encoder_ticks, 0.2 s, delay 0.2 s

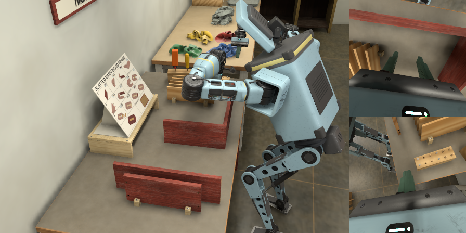R joints 120 67 -87 86 129 -91 -86, 488 -349 176, -19 61 -77, 96 29 0, 0. L joints 128 43 -85 130 -78 95 -75, 372 151 178, -1 0 -100, -28 96 0, 50. Torso joints 365. Base. Camera -419 1635 1117, 49 -68 -55, -82 -57 -3
3416,2815,1062,3031,3521,1009,1071,0,3507,2532,1085,3526,1160,3123,1190,50,365,0,0,2048

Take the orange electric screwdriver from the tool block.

3416,2816,1062,3031,3522,1008,1070,0,3508,2531,1085,3526,1160,3123,1191,50,365,35,-64,2030
